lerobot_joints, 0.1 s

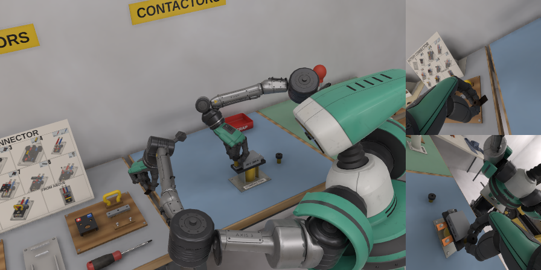R joints 137 12 -125 65 -31 111 36, 521 -96 117, 1 -1 -100, -99 -11 0, 18, tips 16 29 125, 24 61 125, 6 63 125, -10 43 56, -22 42 51. L joints 123 45 -95 89 76 -68 43, 675 179 122, 0 0 -100, -100 7 0, 8, tips 15 -35 125, 23 -59 125, 7 -57 126, -10 -43 56, -22 -42 51. Torso joints 119. Base. Camera -111 856 896, 54 -67 -51, -81 -58 -9
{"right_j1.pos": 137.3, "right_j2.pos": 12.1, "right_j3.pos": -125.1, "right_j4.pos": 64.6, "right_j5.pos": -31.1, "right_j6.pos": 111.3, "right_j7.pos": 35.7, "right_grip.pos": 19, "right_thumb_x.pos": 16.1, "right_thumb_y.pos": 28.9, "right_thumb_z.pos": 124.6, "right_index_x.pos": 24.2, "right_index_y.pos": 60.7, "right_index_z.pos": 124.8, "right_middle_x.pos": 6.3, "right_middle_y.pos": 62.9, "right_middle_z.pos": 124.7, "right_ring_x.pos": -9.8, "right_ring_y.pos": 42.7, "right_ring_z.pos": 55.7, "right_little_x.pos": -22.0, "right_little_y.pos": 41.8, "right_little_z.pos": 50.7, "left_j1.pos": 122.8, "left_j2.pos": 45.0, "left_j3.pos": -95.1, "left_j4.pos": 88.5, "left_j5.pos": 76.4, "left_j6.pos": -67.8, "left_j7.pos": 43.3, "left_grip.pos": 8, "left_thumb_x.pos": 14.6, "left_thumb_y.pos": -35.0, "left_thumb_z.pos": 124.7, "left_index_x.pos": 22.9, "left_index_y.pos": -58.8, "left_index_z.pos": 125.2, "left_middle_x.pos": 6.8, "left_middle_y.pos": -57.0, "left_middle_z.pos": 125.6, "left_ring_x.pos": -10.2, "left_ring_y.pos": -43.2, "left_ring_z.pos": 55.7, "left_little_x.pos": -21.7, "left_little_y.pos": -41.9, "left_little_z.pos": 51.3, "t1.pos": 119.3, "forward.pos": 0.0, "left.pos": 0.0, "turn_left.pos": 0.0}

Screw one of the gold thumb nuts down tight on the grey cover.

{"right_j1.pos": 139.7, "right_j2.pos": 19.1, "right_j3.pos": -127.8, "right_j4.pos": 69.5, "right_j5.pos": -20.6, "right_j6.pos": 98.9, "right_j7.pos": 59.0, "right_grip.pos": 3, "right_thumb_x.pos": 15.0, "right_thumb_y.pos": 43.0, "right_thumb_z.pos": 119.9, "right_index_x.pos": 23.1, "right_index_y.pos": 57.2, "right_index_z.pos": 123.9, "right_middle_x.pos": 6.4, "right_middle_y.pos": 56.5, "right_middle_z.pos": 121.8, "right_ring_x.pos": -10.7, "right_ring_y.pos": 42.4, "right_ring_z.pos": 55.9, "right_little_x.pos": -21.7, "right_little_y.pos": 41.8, "right_little_z.pos": 50.7, "left_j1.pos": 122.8, "left_j2.pos": 45.1, "left_j3.pos": -95.0, "left_j4.pos": 88.6, "left_j5.pos": 76.4, "left_j6.pos": -67.7, "left_j7.pos": 43.3, "left_grip.pos": 0, "left_thumb_x.pos": 16.1, "left_thumb_y.pos": -47.5, "left_thumb_z.pos": 120.9, "left_index_x.pos": 22.6, "left_index_y.pos": -52.0, "left_index_z.pos": 122.6, "left_middle_x.pos": 6.5, "left_middle_y.pos": -52.4, "left_middle_z.pos": 123.4, "left_ring_x.pos": -10.3, "left_ring_y.pos": -43.5, "left_ring_z.pos": 55.5, "left_little_x.pos": -21.3, "left_little_y.pos": -41.9, "left_little_z.pos": 51.3, "t1.pos": 119.2, "forward.pos": 0.2, "left.pos": 0.1, "turn_left.pos": 0.0}
